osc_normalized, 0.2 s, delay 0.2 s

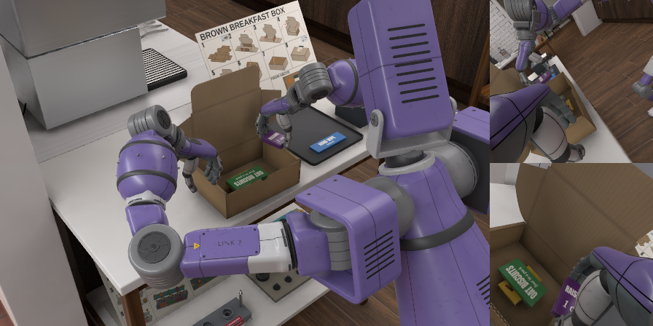R 528 -29 982, 0 0 -100, 97 26 0, 59, tips 15 8 124, 21 82 125, 4 82 125, -13 82 122. L 475 226 992, 0 0 -100, 0 100 0, 36, tips 15 -21 124, 21 -72 125, 4 -73 125, -12 -73 121. Base. Camera -370 709 1783, 65 -46 -60, -59 -81 -2

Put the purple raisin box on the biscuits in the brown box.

[0.013, 0.162, -0.166, 0.001, -0.011, -0.102, 0.07, 0.000, 0.000, 0.000, 0.000, 0.000, 0.000, 0.000, 0.000, 0.000, 0.000, 0.000, 0.000, 0.000, 0.000, 0.000, 0.000, 0.000, 0.000, 0.24, 0.000, 0.000, 0.000, 0.000, 0.000, 0.000, 0.000, 0.000, 0.000, 0.000, 0.000, 0.000, 0.000, 0.000, 0.000]
